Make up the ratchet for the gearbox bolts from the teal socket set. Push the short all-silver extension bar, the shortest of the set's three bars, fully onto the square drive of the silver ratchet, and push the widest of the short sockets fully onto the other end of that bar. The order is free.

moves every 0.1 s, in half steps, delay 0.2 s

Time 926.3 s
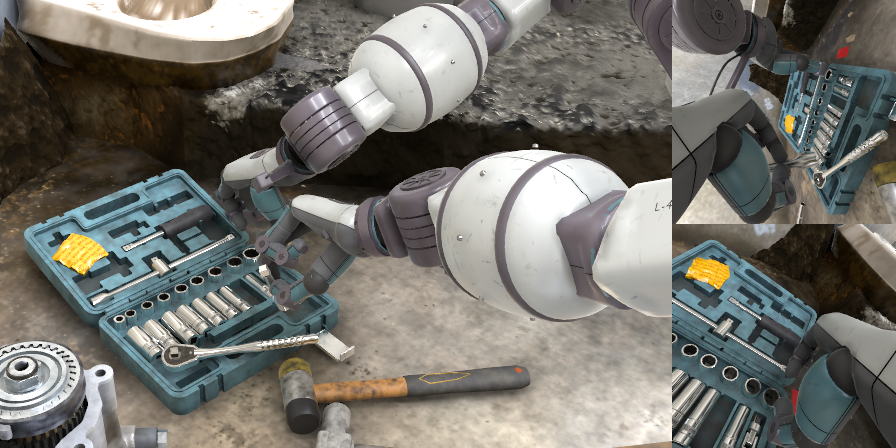C536 R477699518500600501431499572016t524533633i525584635m509554593e582610568 L483674461432571481541515410000t524455633i527432636m509444579e578578362

R500518500 L415518503484514513500t501493497
L425516503487510510500t501492496i501508496
L442510504491508508500t502491496i502508496e473512533
R500500500 L459506503494506508500t502490495i502509495e481508523
R500500500500502500500 L482504500e491504511
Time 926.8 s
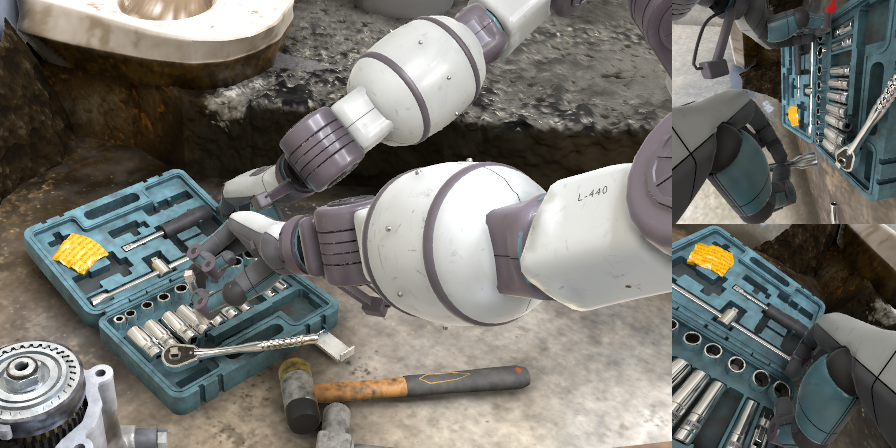C536 R477706518500600501431499572016t524533633i525584635m509554593e581610565 L460677460421558481527505404000t524455633i527432636m509444579e569580373

L494500501t501493497i501506497e499502504
Lt501494497
Lt501495498i500504498
L502500501
R500504500
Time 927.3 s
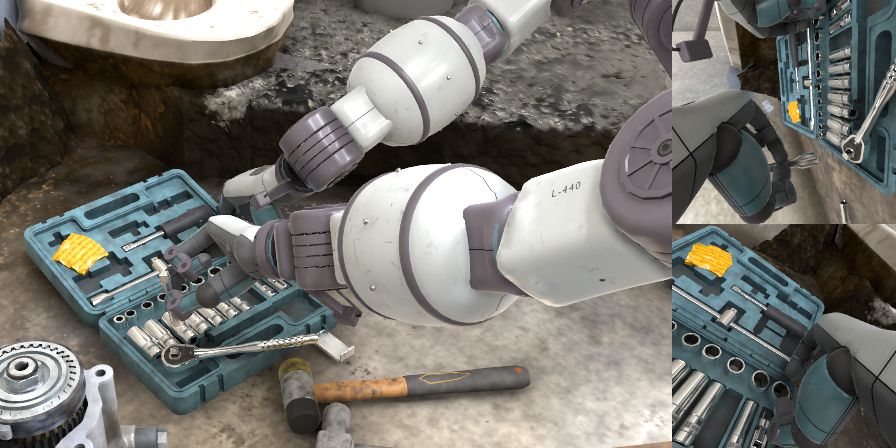C536 R477705518499600501432499573016t524533633i525584635m509554593e581611565 L454678460418554481524503403000t525455633i528432636m509444579e567581376

R500506500
hold
hold
hold
R500502500
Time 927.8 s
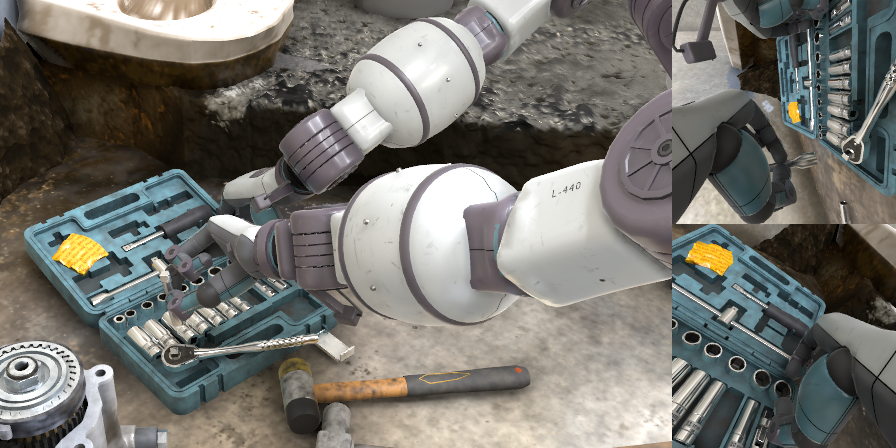C536 R477706518499600501432499573016t524533633i525584635m509554593e581611565 L455678460418555481524503403000t525455633i527432636m509444579e567581376

R500504500
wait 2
R500504500t500503500i500497500
Rt500505500i500495500
R501504498
Ri500496501
R502504501t500497500i500496501
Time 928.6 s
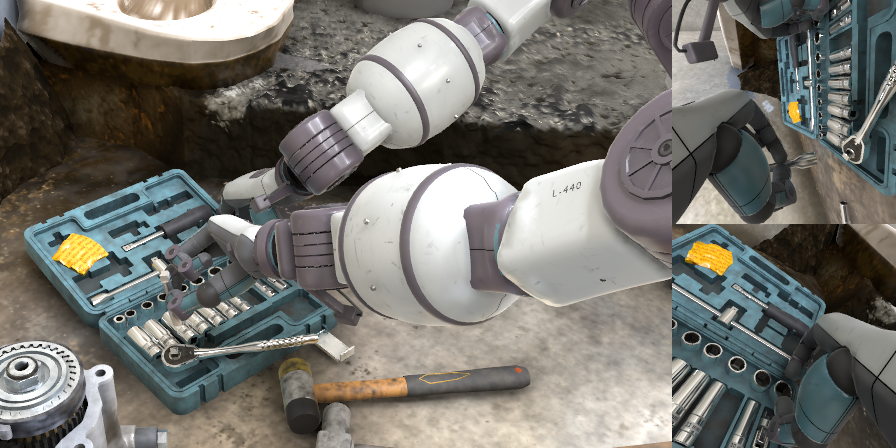C536 R477707518499600501432499573012t524535633i526581635m509554593e581611565 L455678460418555481524503403000t525455633i527432636m509444579e567581376

Ri500496501
Ri500496501
Ri500496501
Ri500496500
Rt500501500i500499500
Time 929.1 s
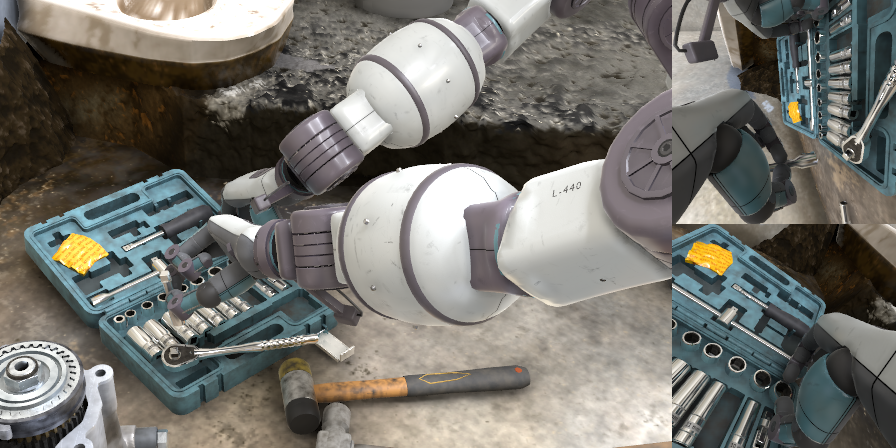C536 R477707518499600501432499573010t524534633i527575635m509554593e581611565 L455678460418555481524503403000t525455633i527432636m509444579e567581376

R503504497t500504499i500498499m500500498
R503502497m500500497
R501498498i501497499m500500496
R502494501m500500496
R502490501i501495498
R500484500t501503498m500500497
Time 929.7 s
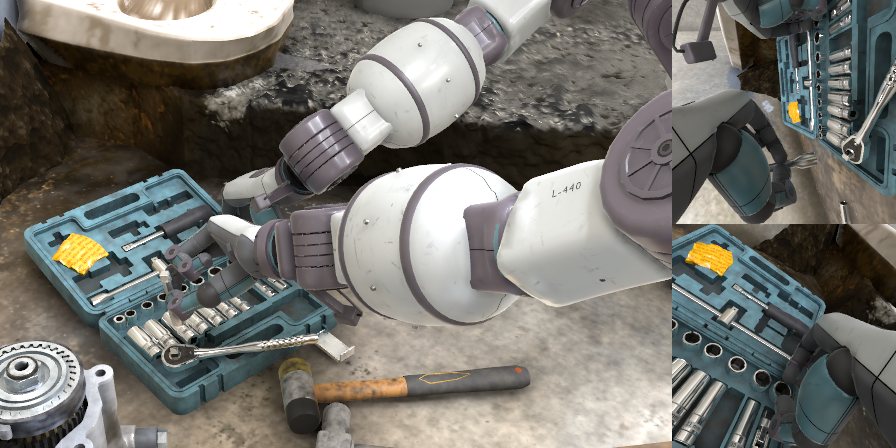C536 R477706518499600501432499573009t524536633i527575636m509554589e581611565 L455678460418555481524503403000t525455633i527432636m509444579e567581376

R498480499t501505498i501493497m500500497
R498478499i501492497m500500497
R501476498t500506498m500500496
R501474498i502491496e499496514
R500476500t500507497m500501497
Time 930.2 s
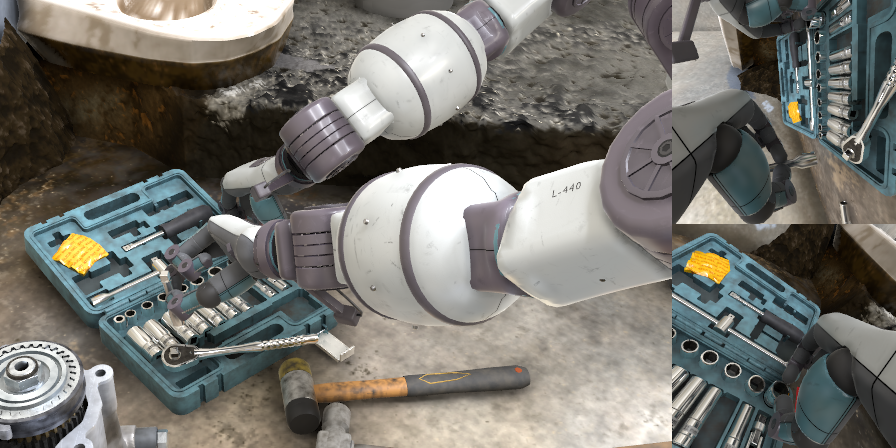C536 R477702518499600501432499573008t525536634i527574636m509554584e582611566 L455678460418555481524503403000t525455633i527432636m509444579e567581376

R499478502t500508496i502491495m500501498
R500486500i501490495m500501498
Rt500509496m500501498
R500500500
hold
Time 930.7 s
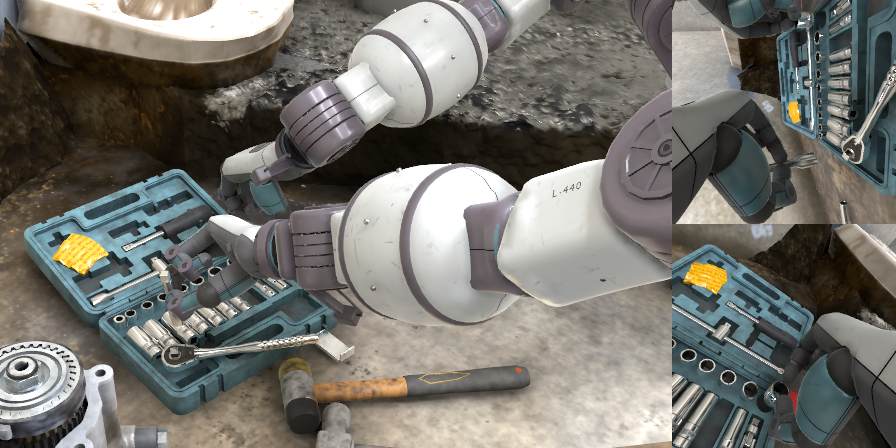C536 R477696518499600501432499573009t524536634i527574636m509555580e582610569 L455678460418555481524503403000t525455633i527432636m509444579e567581376

R504500501
R522498505499500502500
R541496510497500503500
R557496513497500503500
R564496513496500502500e551502542
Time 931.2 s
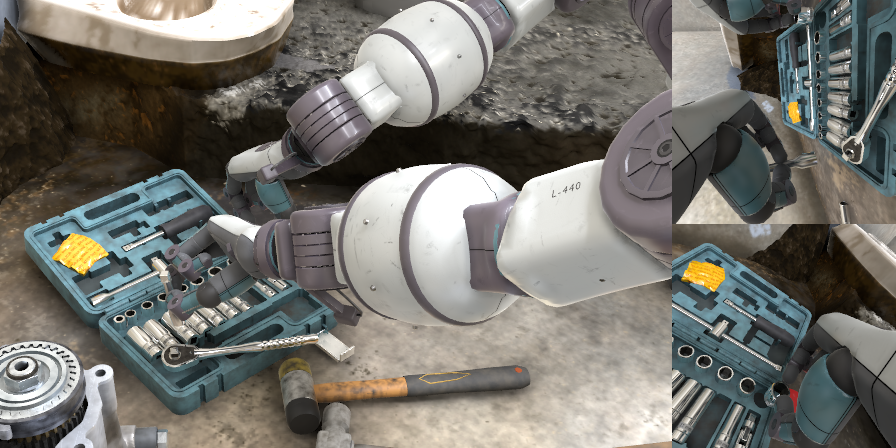C536 R480696519499600500432499573009t524536634i527574636m509556579e584610570 L455678460418555481524503403000t525455633i527432636m509444579e567581376

R567500516496500502500e551500545
R561508514497500503500e549500538 L500500500
R544528510
R523544506497500500500
R510544503
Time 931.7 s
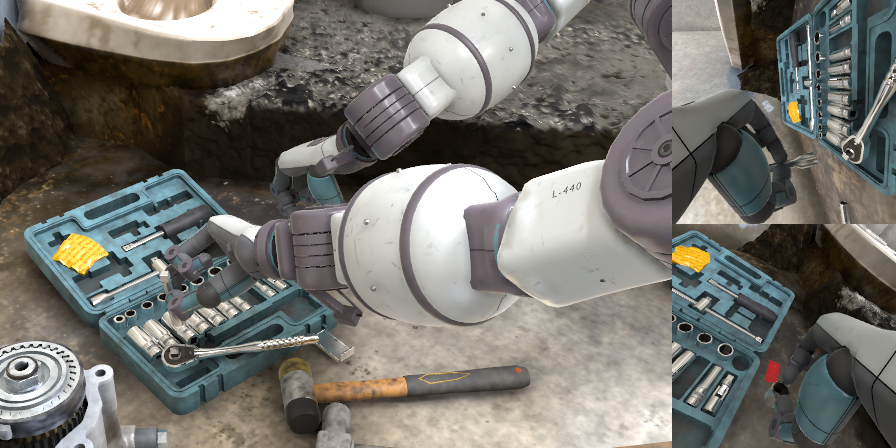C536 R496697522496600497432499573009t524536634i527574636m509556579e597611580 L455678460418555481524503403000t525455633i527432636m509444579e567582376

R504532501500500500500
R500522500
R500518500
R498510499
hold
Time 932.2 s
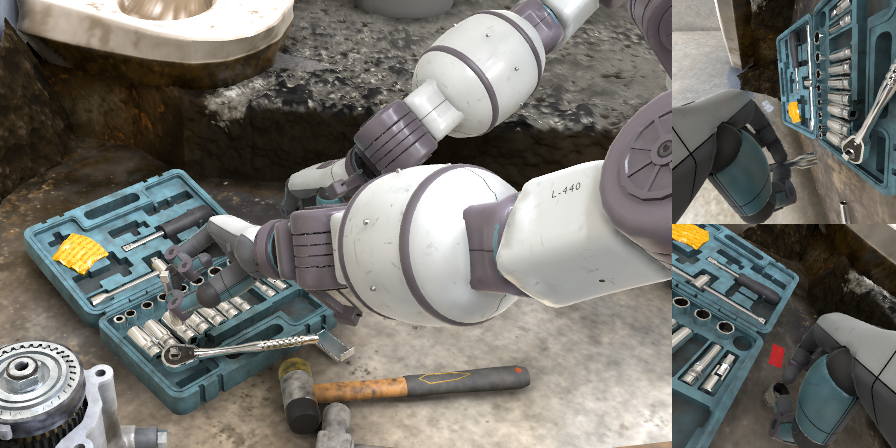C536 R498706522496600497432500573009t524536634i527574636m509556579e600612578 L454678460418555481524503403000t525455633i527432636m509444579e567581376

hold
hold
R500500500
R500502500
R500502500502500501500
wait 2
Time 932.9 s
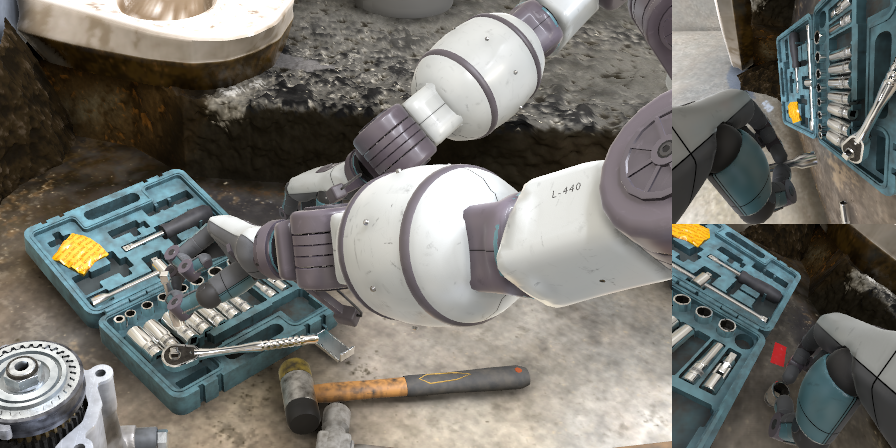C536 R498707522496600496432500573009t524536634i527574636m509556579e600612577 L454678460418555481524503403000t525455633i527432636m509444579e567582376

hold
R500502500
R500504500
hold
hold
hold
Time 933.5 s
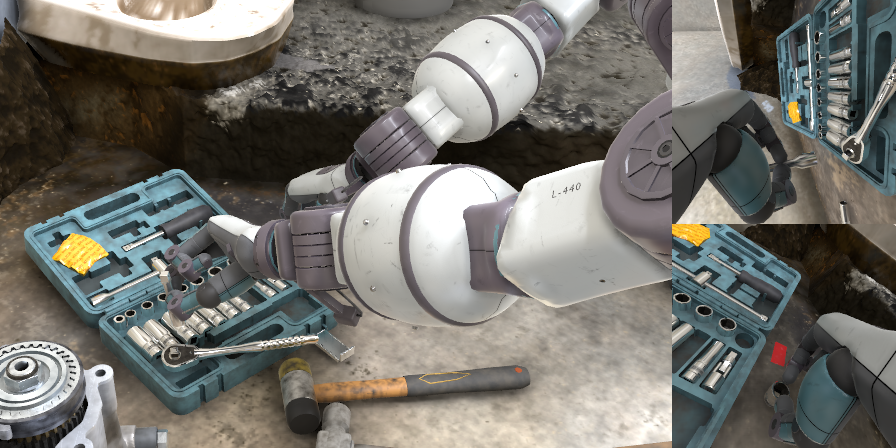C536 R498708522495600497432499573009t524536634i527574636m509556579e600613577 L454678460418555481524503403000t525455633i527432636m509444579e567582376

R500502500
R500504500
hold
hold
R499504502
R499506502
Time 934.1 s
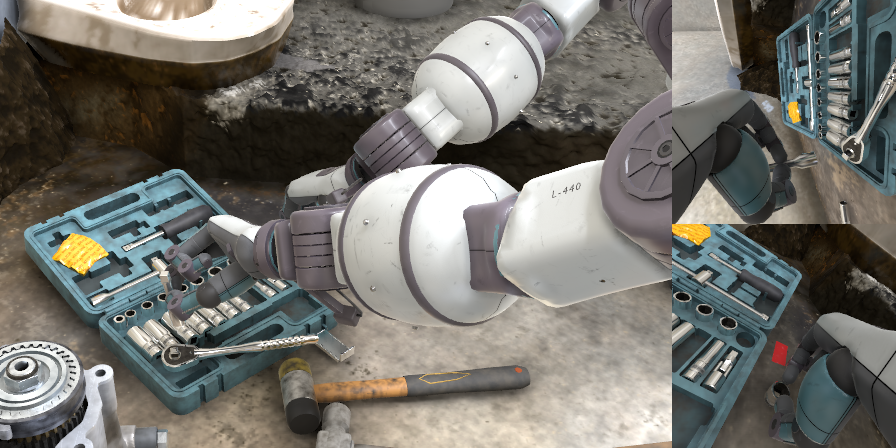C536 R498708522495600497432499573009t524536634i527574636m509556579e600613577 L454678460418555481524503403000t525455633i527432636m509444579e567582376

hold
hold
R502508501
hold
R502510501e493498502
hold
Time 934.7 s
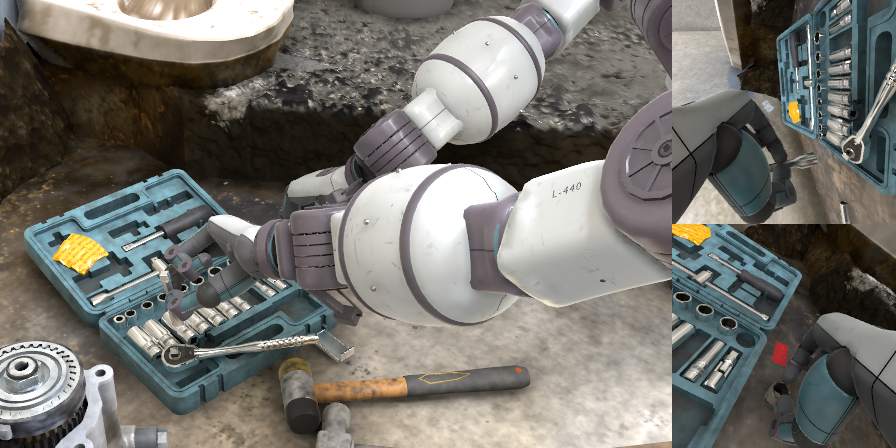C536 R498708522495600497432499573009t524536634i527574636m509556579e600613577 L454678460418554481524503403000t525455633i527432636m509444579e567582376

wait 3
R500508500
hold
hold
R500502500 Lt500495497
R500496500
R500490500
R500482500
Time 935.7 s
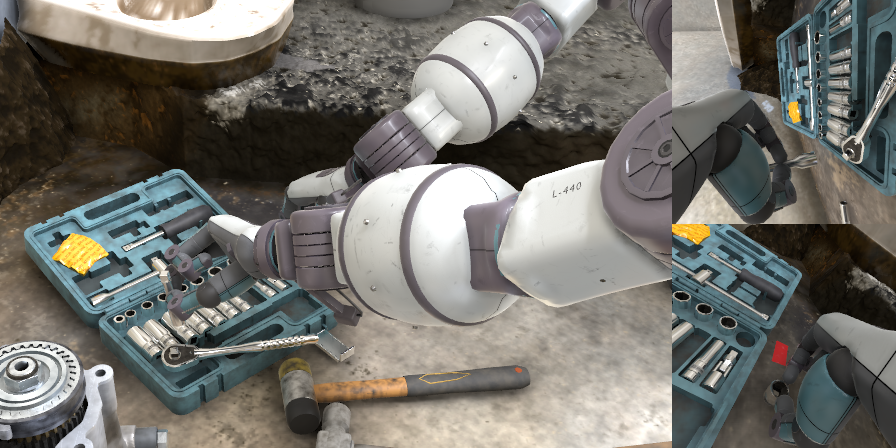C536 R498709522495600497432499573009t524536634i527574636m509556579e599612577 L455678460418555481524503403000t525455633i527432636m509444579e567582376

R500468500
R500458497
R500470497
R500490500
hold
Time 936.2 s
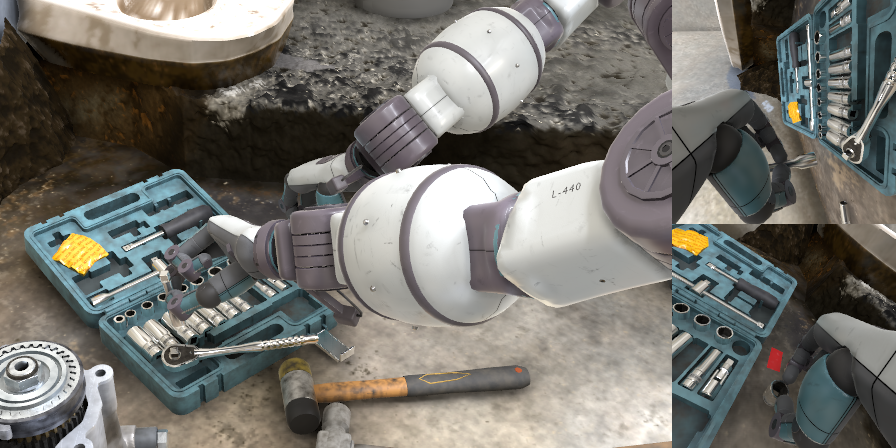C536 R498702522495600497432499573009t524536634i527574636m509556579e600612579 L454678460418555481524503403000t524455633i527432636m509444579e567582376

hold
R496474499499488504500e496490527
R490452497499476507500e495482550
R486450499498470509500
R485460496498468509500
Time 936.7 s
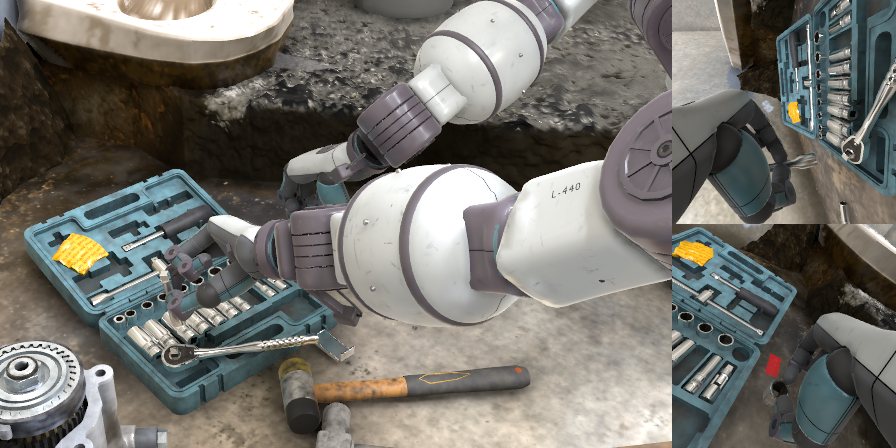C536 R497697522493600497428497569009t524536634i527574636m509556579e600611582 L454678460418555481524503403000t524455633i527432636m509444579e567581376

R484466495500466510500
R484468495500466510500
R483472496498466509500e484470554
R479476494497464510500e478470552
R478484492497464510500e480472543
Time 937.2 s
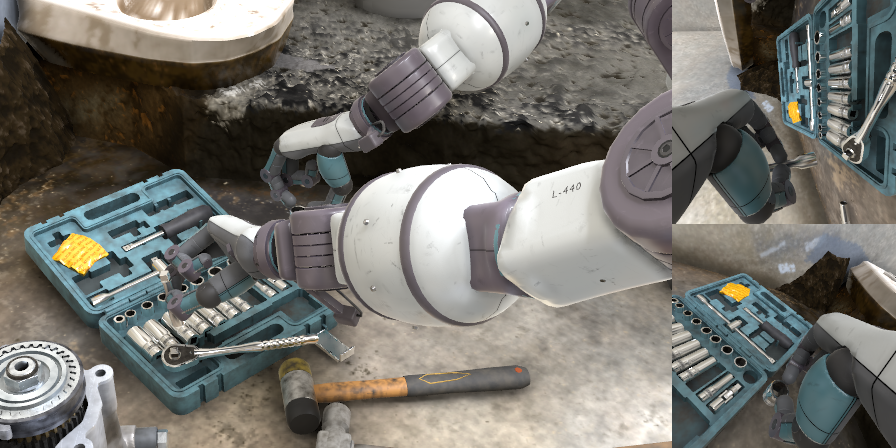C536 R493687521486599494411491544009t524536634i527574636m509556579e599605595 L454678460418555481524503403000t524455633i527432636m509444579e567582376

R476492488497466510500e478476534
R472498487497466510500
R470504489498466509500
R469504488498466509500
R467504486497466510500
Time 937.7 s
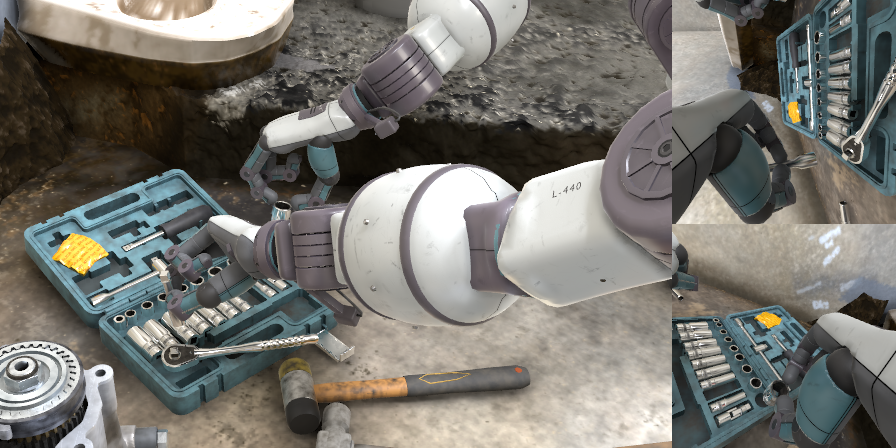C536 R486685517480597487402482513009t524536634i527574636m509556579e592599606 L455678460418555481524503403000t524455633i527432636m509444579e567581376

R467506486497466510500e466480513
R469506485498466512500e461480512
R467504486500466510500e460480508 L499504502499494502500
R469504488498464509500 L496506502499490502500
R468504489498464509500 L497508503499488502500
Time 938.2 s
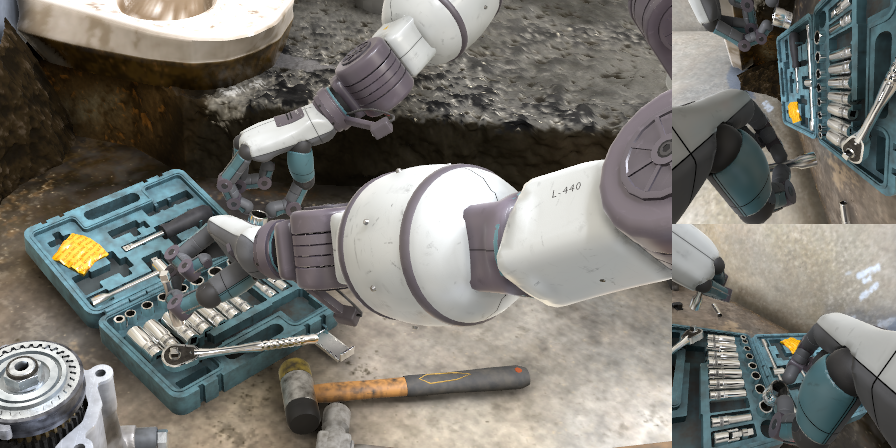C536 R477686513476595480406472482009t524536634i527574636m509556579e584594609 L454678460418554481524503403000t524455633i527432636m509444579e567581376

R469506488498466509500 L497508500499486502500
R466504485497466510500 L497508503499486502500
R466504485497466510500 L495508503499486502500
R467504486498466509500 L496508502499486502500
R467504486498466509500 L496508502500486503500
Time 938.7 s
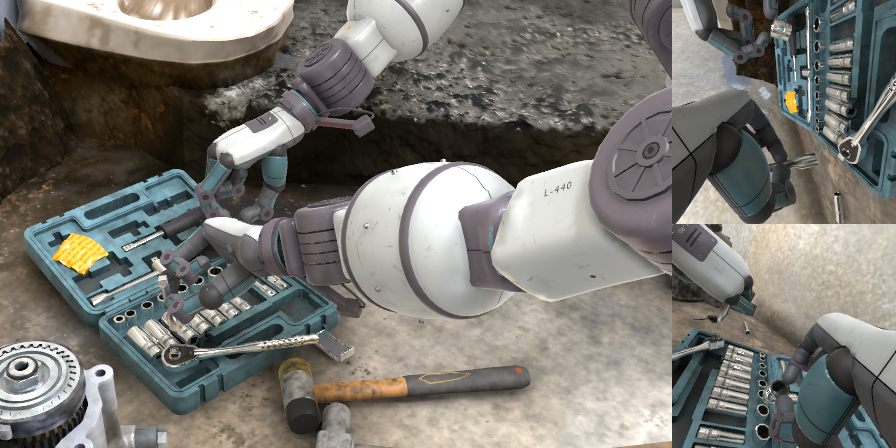C536 R469687509475592471419464454009t524536634i527574636m509556579e573590609 L454680460420553471536502407000t524455633i527432636m509444579e566584380

R467504486498466509500 L497508503499486504500
R467506486500466510500 L497508503497486503500
R467504486500466510500 L496508502499486502500
R469504488499466507500 L494506501499486502500e494510523
R472502487499470507500 L496508502499486502500
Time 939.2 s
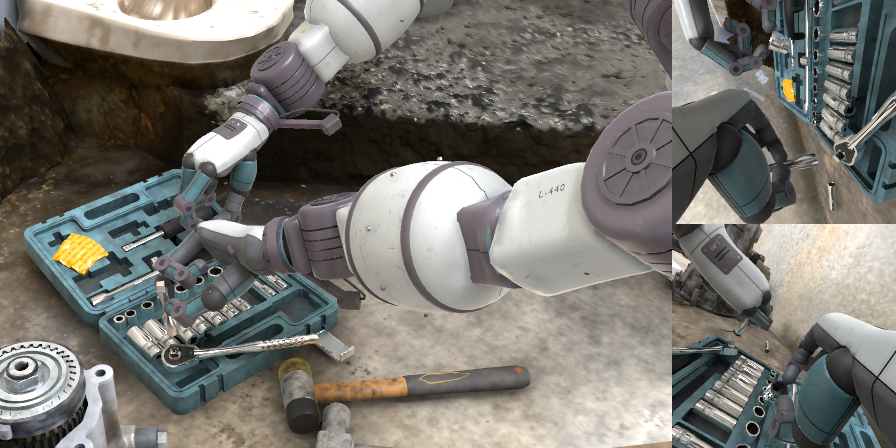C536 R460688505477590463442457431009t524536634i527574636m509556579e561588602 L453682461424551460548503412000t524455633i527432636m509444579e567589386

R475502490499474507500 L496508505499486502500
R481502492501480506500 Lt501495498
R485502493500486503500
R493500496
hold
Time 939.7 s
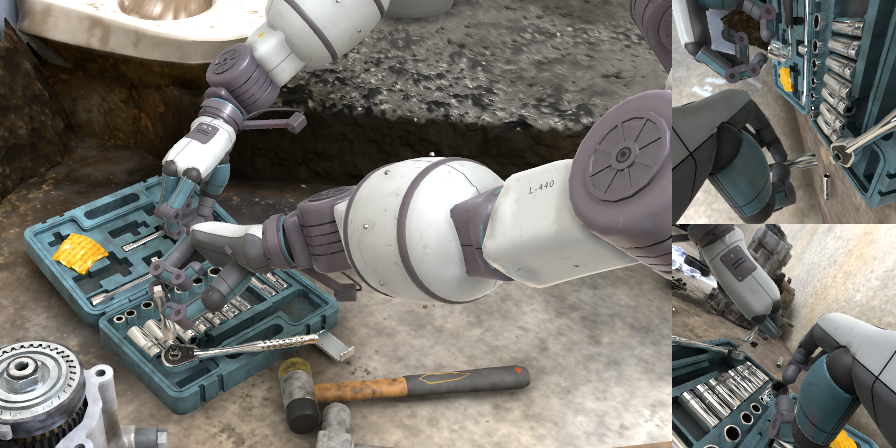C536 R454689502481588457463453420009t524536634i527574636m509556579e550587590 L452684460428550452557502418000t524455633i527432636m509444579e567591392

hold
hold
L504506498502502504500
L507514498504504508500
L508518496502504510500
L505514497504504508500
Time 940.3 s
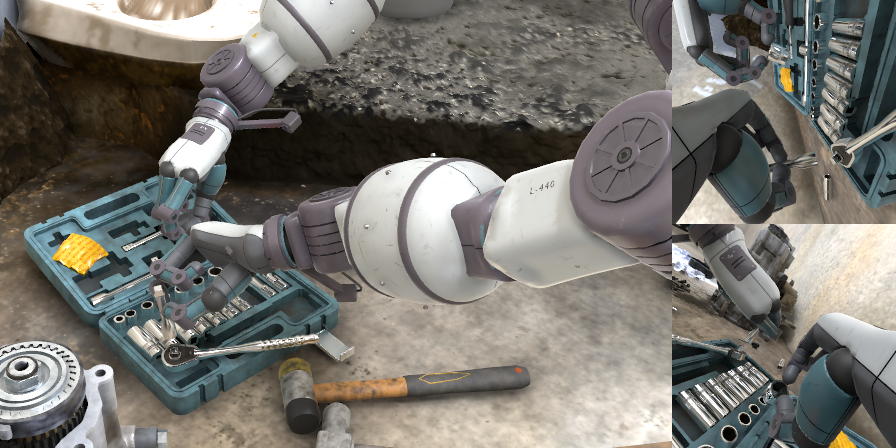C536 R453689502481588457464453419009t524536634i527574636m509556579e549586588 L452685460427549453556504417000t524455633i527432636m509444579e567592392

L504508498503504505500
L501504498
hold
hold
L500502500500498500500
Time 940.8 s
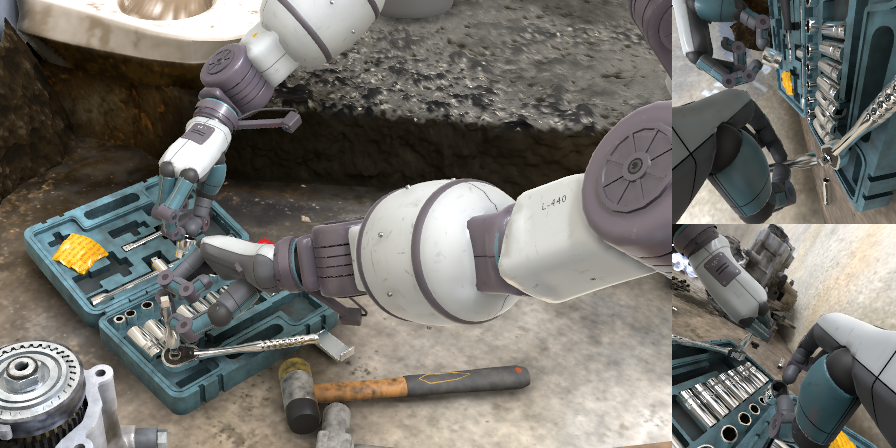C536 R453689502481588457464453419009t524536634i527574636m509556579e549586588 L453688460423546456553509416000t524455633i527432636m509444579e570594393

L500506500
L502506501500498500500
L501504498
L500502500
L498502499
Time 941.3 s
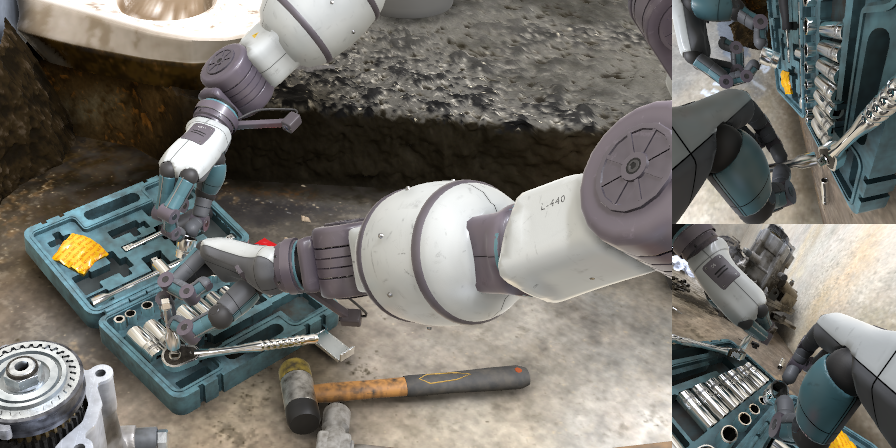C536 R453689502481588457464453419009t524536634i527574636m509556579e549586588 L453689460423546456554509416000t524455633i527432636m509444579e570594394

L500504500
hold
hold
Lt501494497i501506497
Lt501493497
